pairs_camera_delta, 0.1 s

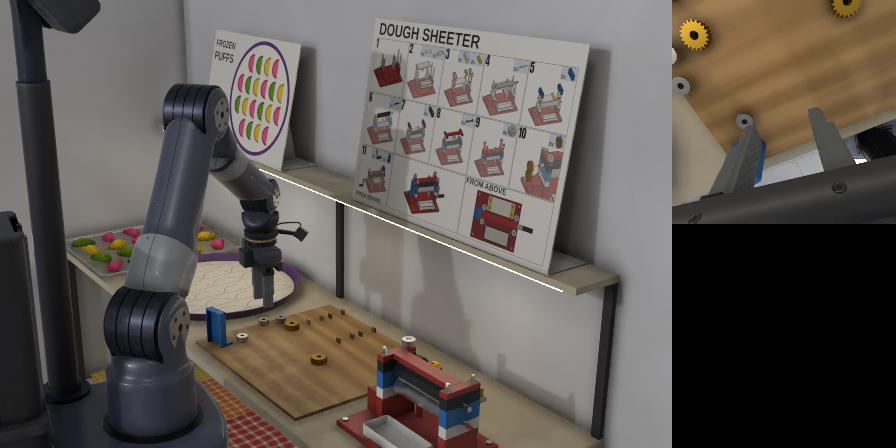R -153 154 1929, 1 95 30, 44 27 -86, 44. Base. Camera 1669, 0 -95 -31

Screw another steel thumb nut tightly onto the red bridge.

position x=-34 y=+5 z=+34 rotation rx=+0.4 ry=-13.5 rz=-3.8 | base forward=+0 left=+0 turn_left=+0.0
